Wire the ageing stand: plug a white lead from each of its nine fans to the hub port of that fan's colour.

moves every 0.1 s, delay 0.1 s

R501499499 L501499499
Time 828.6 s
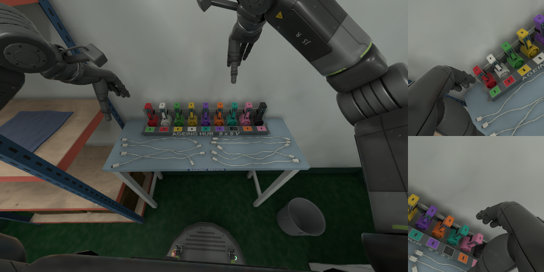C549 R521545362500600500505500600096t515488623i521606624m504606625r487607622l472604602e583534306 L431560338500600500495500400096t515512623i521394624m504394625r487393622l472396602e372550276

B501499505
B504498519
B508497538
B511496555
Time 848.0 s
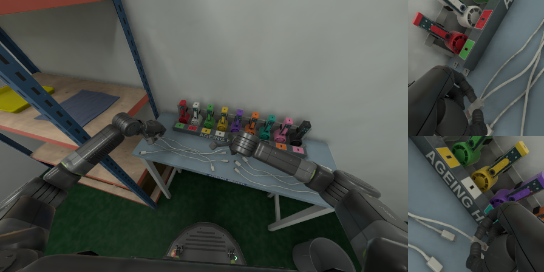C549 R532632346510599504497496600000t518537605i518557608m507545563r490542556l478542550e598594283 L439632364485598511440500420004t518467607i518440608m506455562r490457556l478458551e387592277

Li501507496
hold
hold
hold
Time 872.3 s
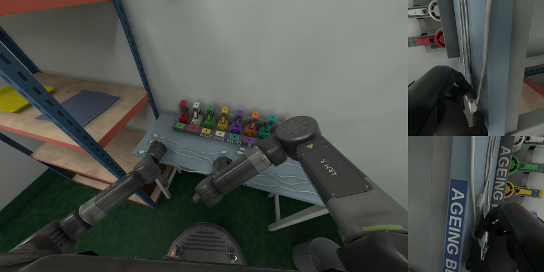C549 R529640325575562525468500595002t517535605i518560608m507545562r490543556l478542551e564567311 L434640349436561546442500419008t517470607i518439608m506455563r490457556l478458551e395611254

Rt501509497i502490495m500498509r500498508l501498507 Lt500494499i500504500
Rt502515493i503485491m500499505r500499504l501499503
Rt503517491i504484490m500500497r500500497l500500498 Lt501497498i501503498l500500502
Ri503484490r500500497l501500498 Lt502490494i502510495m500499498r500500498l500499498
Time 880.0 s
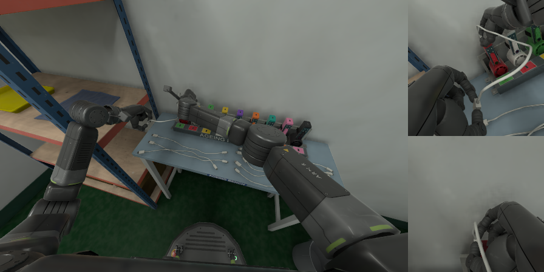C549 R468602405449568553551474582000t519538604i519559608m507544563r489543556l478542551e540571308 L437601358524596514473521406004t517466606i520441608m506455562r490457556l478459551e395605270

R507505499494501494500
R506507499
hold
hold
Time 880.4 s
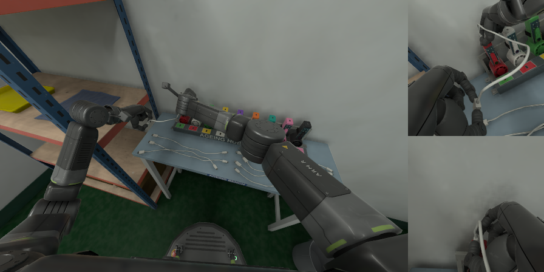C549 R469603406454574549550476583000t521539604i519559608m507544563r489543556l478542551e538568308 L438601358524596514473521406004t517466606i520441608m506455562r490457556l478459551e395605270

hold
hold
R505504500499495500500
R506502500499490500500
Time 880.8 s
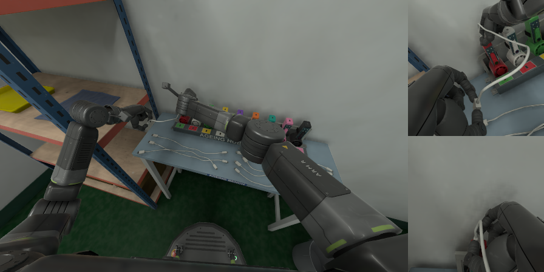C549 R469603406453574549550476583000t522539604i519559608m507544563r489543556l478542551e538568308 L437601358524596514473521406004t517466606i520441608m506455562r490457556l478459551e395605270

R506502499500488500500
R505503498500489500500
R504504498
R505505499
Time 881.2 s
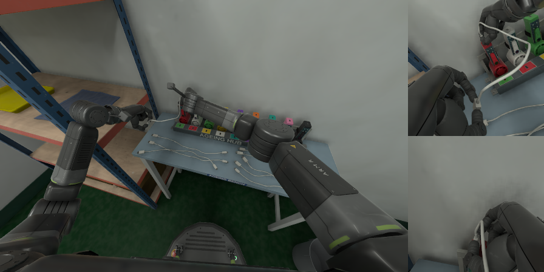C549 R469603405446574541536476590000t522539605i519558607m507544563r489543556l478542551e544568309 L437601358524596514473521406004t517466606i520441608m506455562r490457556l478459551e395605270

R505507499
R505508499
R505508499
hold
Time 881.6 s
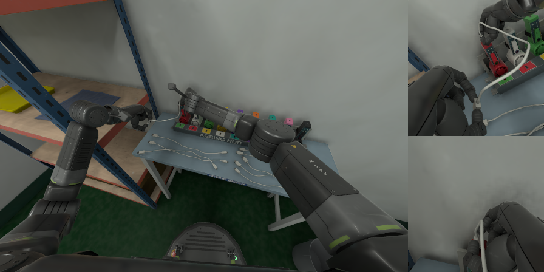C549 R469603405446574541535476590000t522539604i519558607m507544563r489543556l478542551e544568309 L437601358524596514473521406004t517466606i520441608m506455562r490457556l478459551e395605270

hold
R506507499499499500500
R506506499
R507508499499499499500
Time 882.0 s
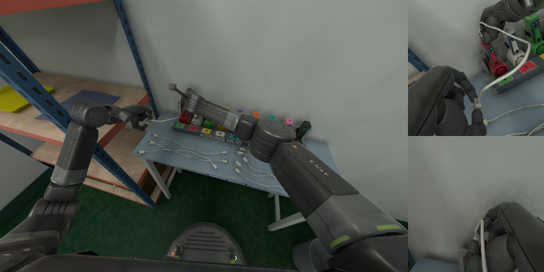C549 R469603405445573540534476591000t523539604i519558607m507544563r489543556l478542551e545569309 L437601358524596514473521406004t517466606i520441608m506455562r490457556l478459551e395605270

R507509499
R507510499
R507511499
hold
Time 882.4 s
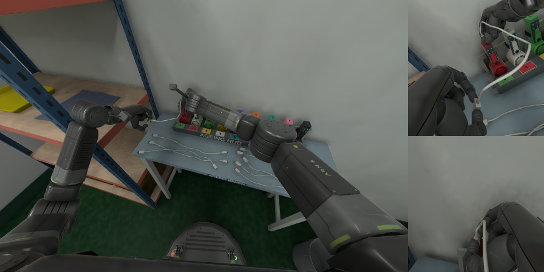C549 R469604405445574539533476591000t523539604i519559607m507544563r489543556l478542551e545569310 L437601358524596514473521406004t517466606i520441608m506455562r490457556l478459551e395605270

hold
hold
hold
hold
R503503499500500500500
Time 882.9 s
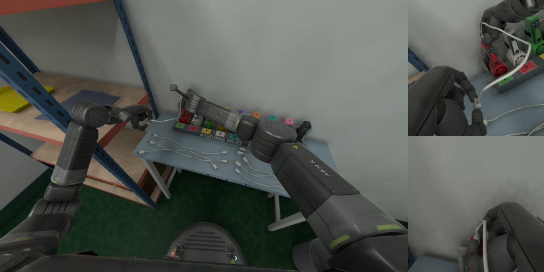C549 R469604405445574539533476591000t523539604i519559607m507544563r489543556l478542551e546569309 L438601358524596514473521406004t517466606i520441608m506455562r490457556l478459551e395605270

R501498499t498514492i503483490m500501500
R501498499t498509495i502487493m500500502r500500502l501499501
Rt496500500i500496498m500500506r500499504l501498505
R502499498501500500500t495494501i499503500m500497509r500499506l501498507
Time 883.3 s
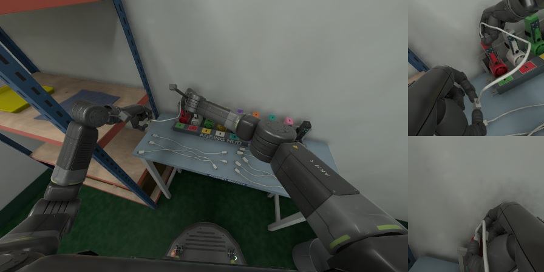C549 R469604405445574539533476592000t522539605i518558607m507545564r490542557l478542552e545569309 L437601358524596514473521406004t517466606i520441608m506455562r490457556l478459551e395604269

Rt495493502i500504501m500499508r500499504l500499504
Rt495493502i500504500m500499504
R502498499499500499500t497495501i499504500m500500502r500500502l500500502
R504493499494500495500t499494501i499505500m499501502
